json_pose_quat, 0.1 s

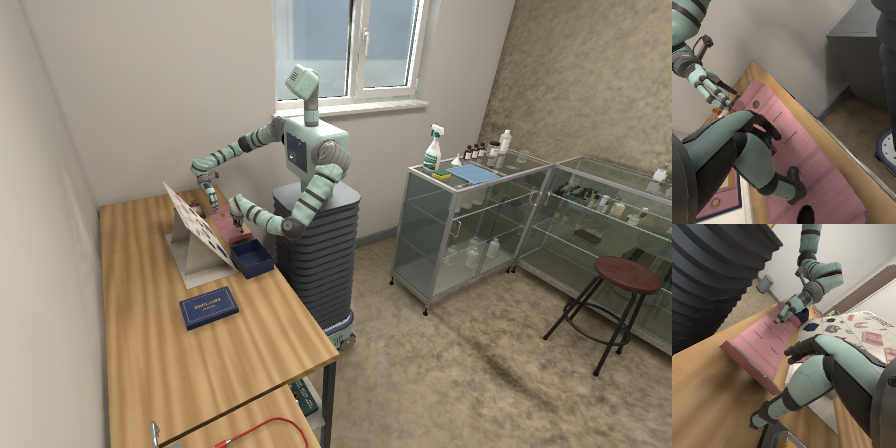R 394 -292 66, 0 16 -99, -1 99 16, 81, tips 13 -9 104, 17 89 104, 3 84 106. L 340 -79 23, 0 4 -100, -1 100 4, 28, tips 13 -11 90, 13 -68 91, 5 -36 62. Base. Camera 698 1247 864, -48 -71 -51, -84 54 5
{"right": {"position": [0.394, -0.292, 0.066], "rotation": [0.000, 0.003, -0.997, -0.081], "gripper": 0.081, "thumb": [0.013, -0.009, 0.104], "index": [0.017, 0.089, 0.104], "middle": [0.003, 0.084, 0.106]}, "left": {"position": [0.340, -0.079, 0.023], "rotation": [0.001, 0.003, -1.000, -0.018], "gripper": 0.028, "thumb": [0.013, -0.011, 0.090], "index": [0.013, -0.068, 0.091], "middle": [0.005, -0.036, 0.062]}, "base": [0.000, 0.000, 0.000]}

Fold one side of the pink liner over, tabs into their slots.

{"right": {"position": [0.395, -0.292, 0.065], "thumb": [0.013, -0.008, 0.104], "index": [0.017, 0.088, 0.105], "middle": [0.003, 0.087, 0.105]}, "left": {"position": [0.340, -0.078, 0.022], "thumb": [0.013, -0.011, 0.091], "index": [0.012, -0.067, 0.091], "middle": [0.005, -0.037, 0.062]}}
